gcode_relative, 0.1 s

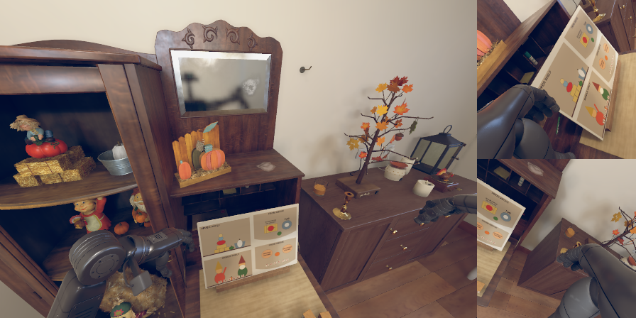R 313 -398 487, 0 0 -100, 99 14 0, 96, tips 15 -12 123, 21 106 124, 4 106 125, -13 107 122, -28 104 102. L 356 198 296, 12 -11 -99, -86 49 -16, 64, tips 15 -7 125, 21 -86 125, 4 -86 125, -12 -87 122, -28 -89 109. Base. Camera 82 5 768, 89 6 -45, 7 -100 0

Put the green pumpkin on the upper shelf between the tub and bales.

T2 G91 G1 X-1.8 Y-19.3 Z-12.6 A-0.4 B1.7 C2.1 S64.0
